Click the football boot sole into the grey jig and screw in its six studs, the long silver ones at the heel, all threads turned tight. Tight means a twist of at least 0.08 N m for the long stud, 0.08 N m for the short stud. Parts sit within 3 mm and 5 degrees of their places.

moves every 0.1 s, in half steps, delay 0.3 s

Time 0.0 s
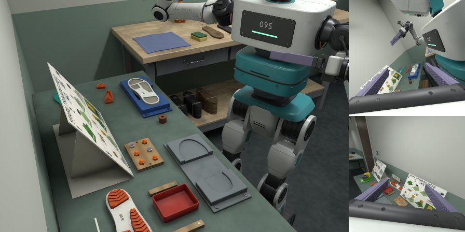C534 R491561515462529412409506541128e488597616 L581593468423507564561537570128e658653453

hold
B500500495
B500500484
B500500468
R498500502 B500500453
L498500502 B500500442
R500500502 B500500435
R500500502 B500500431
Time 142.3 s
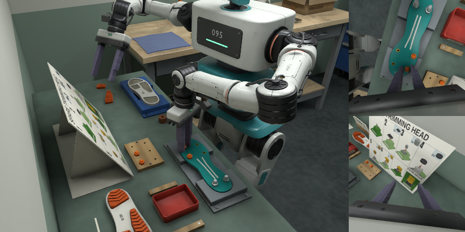C534 R433632510470582451415500552076e465591616 L509670452500600500442500419025e558591396

L500500500500452500500e497496503
L500502500500404500500
L500500500500386500500
L500500500500384500500
L500500500500384500500
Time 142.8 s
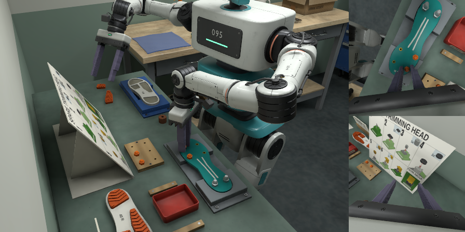C534 R433632510470582451415500552076e465591616 L509670452500600500474500403025e558591396

L500500500500386500500
L500500500500386500500e500502500
L500500500500384500500
L500500500500384500500
L500500500500386500500
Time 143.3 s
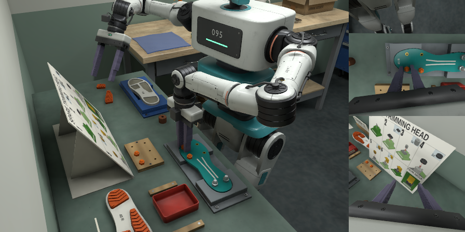C534 R433632510470582451415500552076e465591616 L509670452500600500574500432025e558593396

L500502500500386500500
L500500500500384500500
L500500500500384500500e502506500
L500500500500384502500
L500500500500386502500
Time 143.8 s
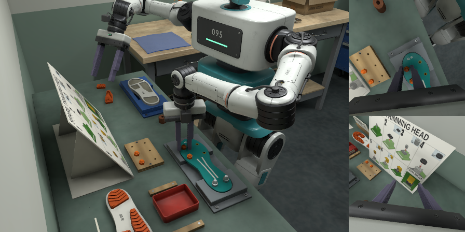C534 R433632510470582451415500552076e465590616 L509670452500600500594500534025e559596396

L500500500500386500500
L498500500500384500500e497506503
L500500502500384500500
L500500500500386500500
L500500500500386500500
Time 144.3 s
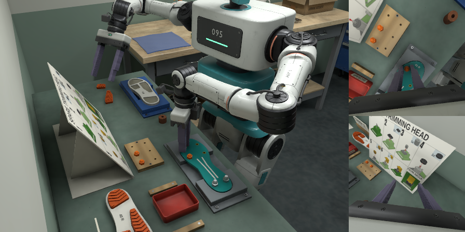C534 R433632510470582451415500552076e465590616 L509670452500600500513500599025e559598396

L500500500500384500500
L500500500500384500500
L500500500500386500500e502506500
L500500500500394500475
L500500500500432500500
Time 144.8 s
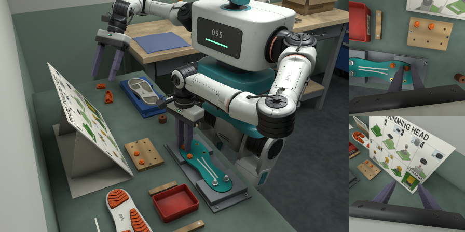C534 R433632510470582451415500552076e465591616 L509670452500600500418500557025e560601397

hold
hold
hold
hold
hold
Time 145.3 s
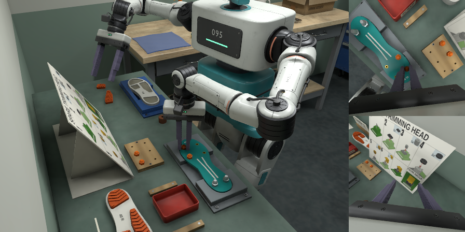C534 R433632510470582451415500552076e465591616 L509670452500600500400500510016e560602397

hold
L500500500500548500500
L500500500500596500500
L500500500500614500500
L500500500500614500500
L500500500500614500500
L500500500500616500500e498482498
L500500500500616500500
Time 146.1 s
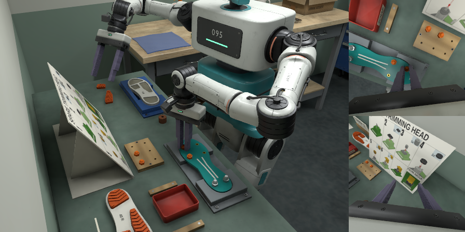C534 R433632510470582451415500552076e465591616 L509670452500600500429500570016e560600396

L500500500500616500500
L500500500500616500500
L500500500500614500500
L500500500500614500500
L500500500500616500500
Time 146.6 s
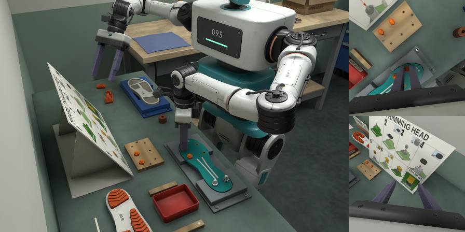C534 R433632510470582451415500552076e465590616 L509670452500600500530500596016e559597396

L500500502500616500500e500488498
L500500502500616500500
L500500502500616500500
L500500502502614500500
L500500502502614500500
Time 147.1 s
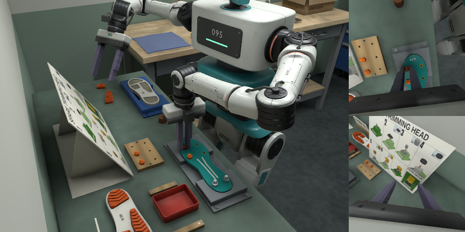C534 R433632510470582451415500552076e465590616 L509670452500600500598500518016e558594396

L500500502500616500500
L502500502500616500500e498488500
L502500500500616500500
L502500500500616500500
L502500500500614500500
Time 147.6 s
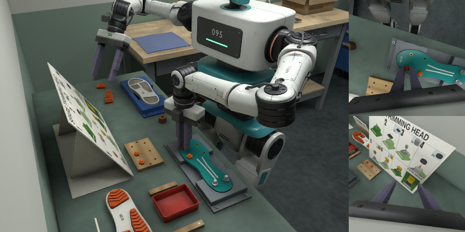C534 R433632510470582451415500552076e465591616 L509670452500600500561500421016e558592396

L502500500500614498500
L502500500500608500510
L502500500500568500509
hold
hold
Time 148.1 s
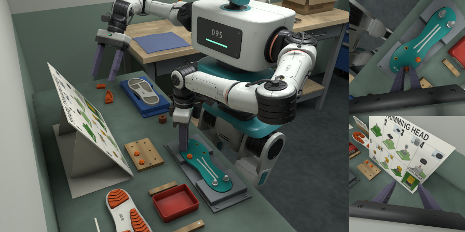C534 R433632510470582451415500552076e465591616 L509670452500600500459500409016e558591396

hold
hold
hold
hold
L498500500500452500500e498492500
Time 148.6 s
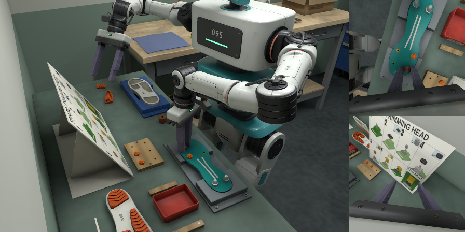C534 R433632510470582451415500552076e465591616 L509670452500600500442500418025e558591396

L498500500500404500500
L500498500500386500500
L502500500500384500500
L500500500500384500500
L500500500500386500500
L500500500500386500500
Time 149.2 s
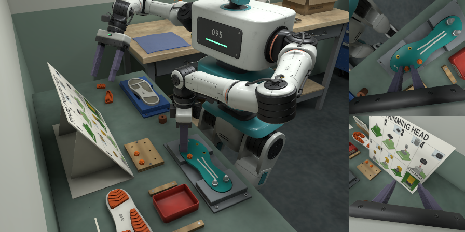C534 R433632510470582451415500552076e465591616 L509670452500600500517500402025e558591396

L500500500500384500500
L500500500500384500500e500504500
L500502500500386500500
L500500500500386500500
L500500500500384500500
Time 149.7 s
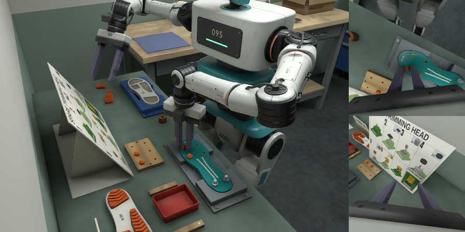C534 R433632510470582451415500552076e465591616 L509670452500600500592500460025e558594396

L500500500500384500500
L500500500500384502500
L500500500500386502500e504506499
L500500500500386500500
L500500500500384500500
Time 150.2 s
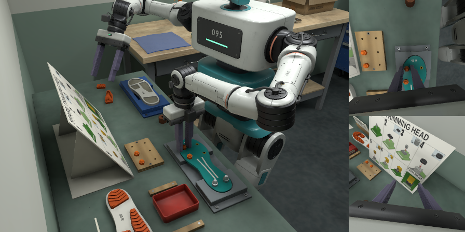C534 R433632510470582451415500552076e465591616 L509670452500600500571500571025e559597396

L500500500500384500500
L500500500500386500500e502508500
L500500500500386500500
L500500500500384500500
L500500500500384500500
